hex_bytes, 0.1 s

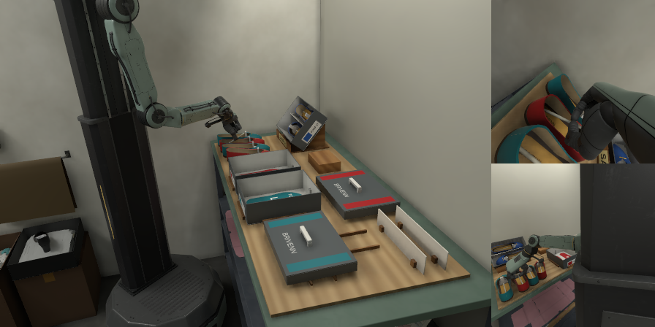R -98 698 1841, 36 93 8, -12 -4 99, 0, tips 22 46 129, 25 66 131, 8 52 83, -13 49 73. Base. Camera 767, -3 41 91, 100 7 0

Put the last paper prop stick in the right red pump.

80F7F9825800800800FFF800800800800800800800800800800800800800800800
